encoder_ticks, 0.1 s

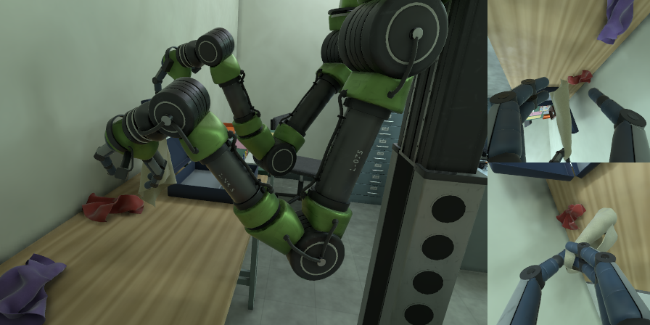R joints -35 31 123 -52 -89 -159, 595 -47 1246, 54 -19 -82, -77 27 -57, 0, tips 0 -3 145, 12 4 147, -12 5 147. L joints 19 7 136 29 -84 -161, 532 233 1129, 36 -50 -79, 93 26 26, 59, tips 0 39 146, 12 -38 147, -12 -38 147. Torso joints 662. Base. Camera 209 767 1356, 16 -94 -31, -98 -18 5
1651,2397,3445,1459,1037,240,0,0,-3,145,12,4,147,-12,5,147,2263,2131,3596,2377,1089,221,59,0,39,146,12,-38,147,-12,-38,147,662,0,0,2048

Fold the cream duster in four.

1651,2397,3446,1459,1037,240,0,0,26,125,12,-21,132,-12,-21,132,2263,2131,3597,2377,1089,221,60,0,39,146,12,-38,147,-12,-38,147,662,0,0,2048
